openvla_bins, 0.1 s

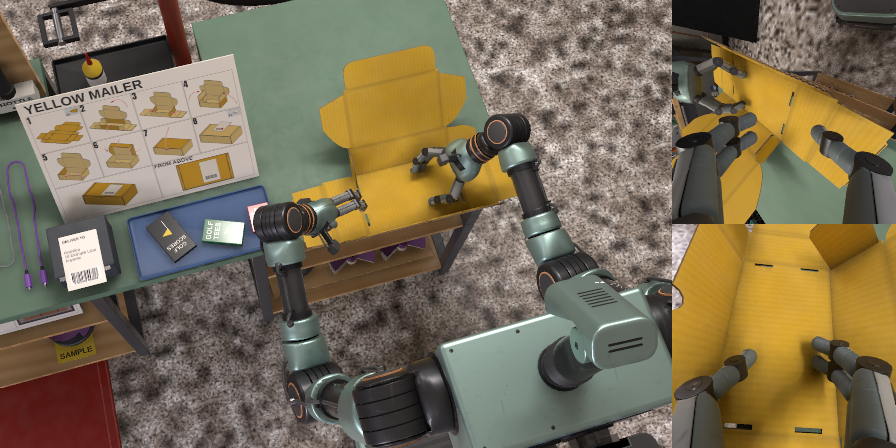R 196 -87 1867, -60 41 69, -37 -90 22, 60, tips 0 -39 145, 12 38 147, -12 38 147. L 18 -20 1767, 52 -7 85, -69 56 47, 59, tips 0 39 145, 12 -37 146, -12 -38 147. Base. Camera 2583, 4 -34 -94

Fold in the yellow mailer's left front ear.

128 128 128 128 128 128 91 128 128 128 128 128 128 128 128 128 129 132 126 127 128 124 120 128 128 128 128 128 128 128 128 128 128 128 128
